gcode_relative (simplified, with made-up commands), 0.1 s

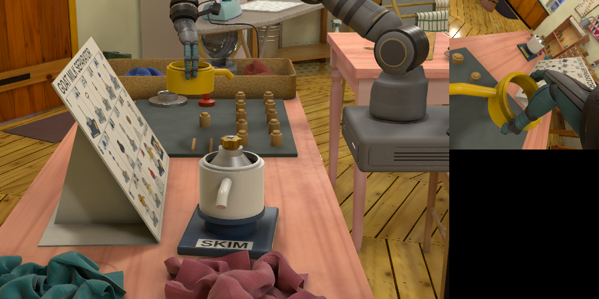R 543 66 995, 0 -2 -100, -8 100 -2, 81, tips 13 -14 101, 18 100 96, 3 100 98. Base. Camera 448 1719 1343, 1 -95 -31, -100 -1 0

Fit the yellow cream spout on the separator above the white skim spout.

G91 G1 X-7.1 Y10.4 Z5.4 A0.0 B-0.1 C4.1 S80.6
